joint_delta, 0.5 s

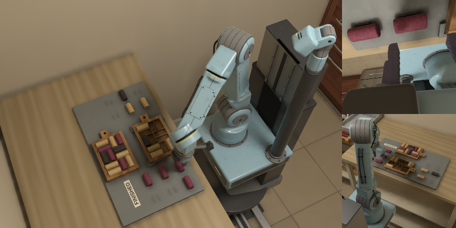R joints 5 4 33 127 -19 58 13, 359 144 77, 0 -1 -100, 2 -100 1, 57. Torso joints 379. Camera 703 745 1408, -25 -50 -83, -90 43 0

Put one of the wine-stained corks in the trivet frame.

R488519504503494476532500
